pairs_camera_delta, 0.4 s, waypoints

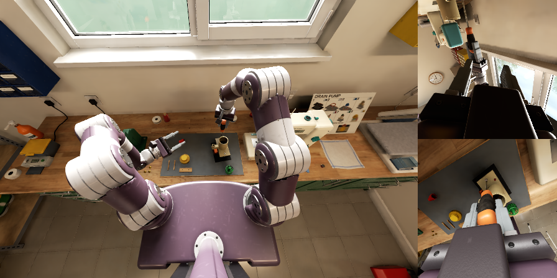R 80 -82 781, -1 50 87, 97 22 -12, 31. L -154 -3 732, 79 -49 38, -56 -83 9, 54. Base. Camera 889, 0 -52 -86

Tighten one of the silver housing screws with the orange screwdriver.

R: position x=+4 y=-2 z=+1 rotation rx=+0.4 ry=-28.3 rz=-48.8 grip=-30 | L: position x=+0 y=+0 z=+0 | base forward=+0 left=+0 turn_left=+0.0
